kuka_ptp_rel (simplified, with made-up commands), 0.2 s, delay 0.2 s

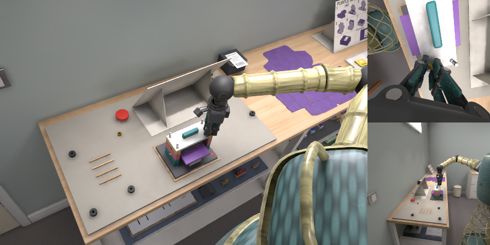R joints 123 74 51 129 -88 -79 1, 547 -366 172, 0 0 -100, 78 -63 0, 13. Torso joints 729. Base. Camera 130 248 1097, 43 -46 -78, -65 -76 10

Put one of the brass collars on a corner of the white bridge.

PTP_REL {A1 -0.06, A2 0.02, A3 -0.07, A4 0.03, A5 -0.09, A6 0.08, A7 0.02}
GRIP(0.0)
